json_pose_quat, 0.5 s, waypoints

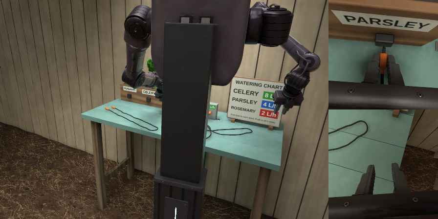R 385 -357 1020, 52 9 -85, 18 -98 0, 28. L 675 286 878, 54 -10 -84, -17 -99 0, 13. Base. Camera -768 -129 1394, 90 27 -35, 30 -95 3
{"right": {"position": [0.385, -0.357, 1.020], "rotation": [0.024, -0.958, -0.087, -0.272], "gripper": 0.028}, "left": {"position": [0.675, 0.286, 0.878], "rotation": [0.025, 0.955, -0.082, 0.283], "gripper": 0.013}, "base": [0.000, 0.000, 0.000]}

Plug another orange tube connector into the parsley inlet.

{"left": {"position": [0.685, 0.285, 0.879], "rotation": [0.024, 0.955, -0.082, 0.283], "gripper": 0.000}}
